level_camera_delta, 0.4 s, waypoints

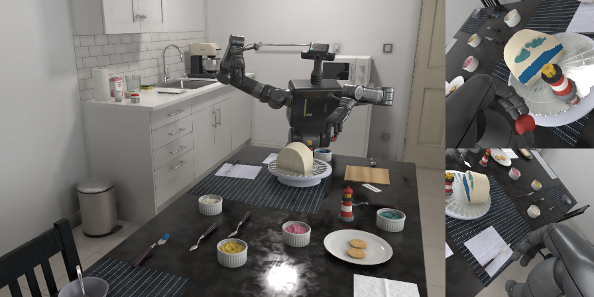R 87 269 1999, 0 100 0, 3 0 -100, 27, tips 15 26 125, 24 68 125, 6 68 125, -10 40 66, -21 39 59. L 484 480 1701, 1 100 0, 78 -1 63, 23, tips 15 -26 124, 23 -63 125, 6 -64 125, -10 -43 57, -22 -42 52. Base. Camera 664, 0 29 96, 100 2 0

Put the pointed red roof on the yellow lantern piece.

R500500500500500500501t500499500i500500500m500499500r500500499l500500499 L412473514500500500485t501492498i500503499m500504499r500499500l501501501 B500500500
